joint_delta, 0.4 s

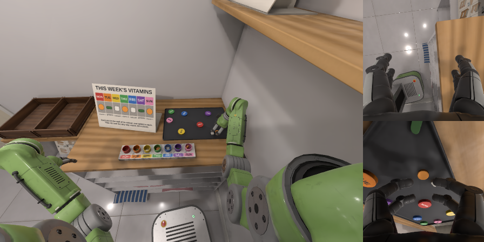R joints 24 11 34 69 143 139 -31, 557 -339 32, 18 21 -96, -76 65 0, 34, tips 18 -25 130, 18 25 131, -18 25 130, -18 -25 130. L joints 40 -23 79 67 117 140 -115, 383 503 113, 8 27 -96, 96 -29 0, 126, tips 18 74 147, 18 -74 147, -18 -74 147, -18 74 147. Torso joints 716. Base. Camera 109 -15 699, 64 -12 -76, -19 -98 0

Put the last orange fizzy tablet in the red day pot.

R497507470495530456512500t500500500i500500500m500500500r500500500 B500500500
